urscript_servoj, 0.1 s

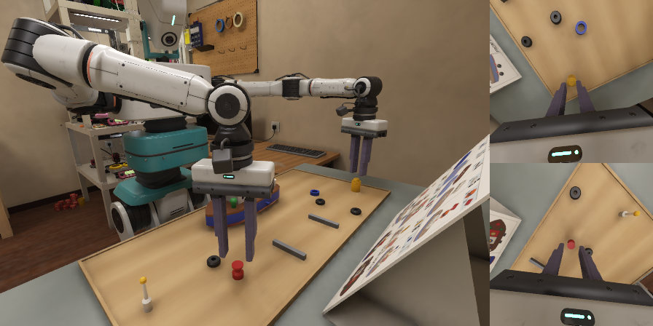R joints 104 25 -119 70 -69 73 100, 568 -188 884, -1 0 -100, -88 -47 0, 38. L joints 91 37 -92 54 -88 89 -95, 602 345 902, 0 0 -100, -93 37 0, 25. Torso joints 340. Base. Camera 837 -449 1161, -65 70 -29, 74 67 -3
servoj([1.8091, 0.4345, -2.0795, 1.2215, -1.2089, 1.2792, 1.7528]) # right
rq_move(179) # right
servoj([1.5807, 0.6490, -1.6089, 0.9411, -1.5433, 1.5484, -1.6589]) # left
rq_move(205) # left
set_torso([0.340])
set_base([0.000, 0.000, 0.0000])

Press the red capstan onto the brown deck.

servoj([1.8090, 0.4330, -2.0812, 1.2183, -1.2150, 1.2755, 1.7519]) # right
set_base([0.000, 0.000, -0.0002])
